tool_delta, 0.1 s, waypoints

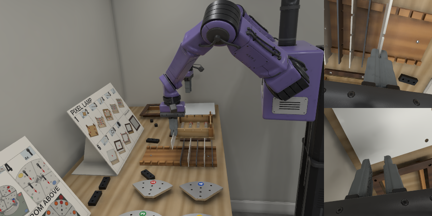R 128 400 1440, 0 100 0, -33 0 -94, 23. L 14 420 904, 0 100 0, -98 0 17, 2. Base. Camera 531, -3 33 94, 100 8 0

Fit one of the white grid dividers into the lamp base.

R500500500 L464497479501500501498 B499500500
